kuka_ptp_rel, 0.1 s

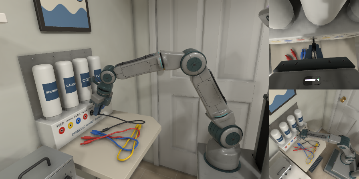R joints -24 21 -12 82 -7 52 25, 662 124 83, 45 -6 -89, -15 -99 -1, 12. Torso joints 251. Base. Camera 215 768 424, 33 -90 -29, -94 -33 -6

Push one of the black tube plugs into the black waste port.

PTP_REL {A1 0.27, A2 0.56, A3 0.07, A4 -0.86, A5 0.21, A6 0.28, A7 -0.27}
GRIP(0.2)
